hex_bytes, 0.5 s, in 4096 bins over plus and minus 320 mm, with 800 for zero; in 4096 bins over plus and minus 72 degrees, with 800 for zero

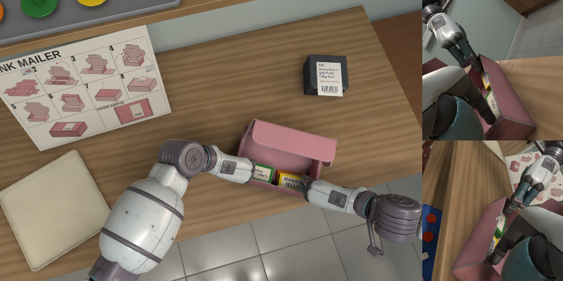R 308 935 142, 5 91 41, -97 -5 24, 17, tips 22 32 153, 23 84 155, 8 54 93. L 89 935 206, 18 91 38, -95 6 29, 17, tips 21 -32 153, 23 -84 155, 9 -54 93. Camera 1007, 2 96 28, 100 -2 0

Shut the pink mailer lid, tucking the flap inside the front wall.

7FD8057FD800800800D9C80080080080080080080080080080B7FD7F8800800800DBE800800800800800800800800800
